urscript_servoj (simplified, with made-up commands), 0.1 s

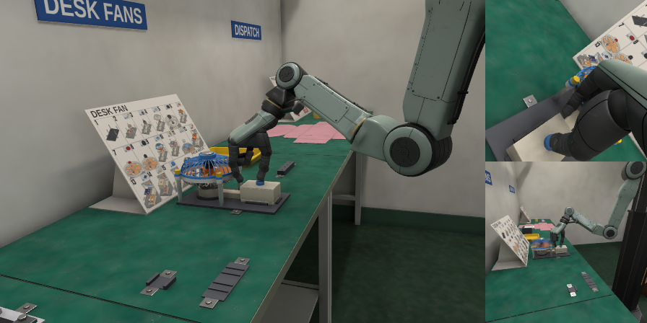R joints 27 5 113 29 -95 -46, 528 -107 878, 0 0 -100, 89 46 0, 18, tips 20 30 149, 20 82 150, 8 52 89, -14 49 79. Torso joints 665. Base. Camera 180 750 1156, 38 -89 -25, -92 -38 -6
servoj([0.4766, 0.0959, 1.9742, 0.5120, -1.6529, -0.8061])
rq_move(215)
set_thumb([0.020, 0.030, 0.149])
set_index([0.020, 0.082, 0.150])
set_middle([0.008, 0.052, 0.089])
set_ring([-0.014, 0.049, 0.079])
set_torso([0.665])
set_base([0.000, 0.000, 0.0000])

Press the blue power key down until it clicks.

servoj([0.4766, 0.0865, 1.9381, 0.5121, -1.6152, -0.8276])
rq_move(216)
set_thumb([0.020, 0.031, 0.149])
set_middle([0.007, 0.052, 0.089])
set_base([0.000, 0.000, -0.0004])
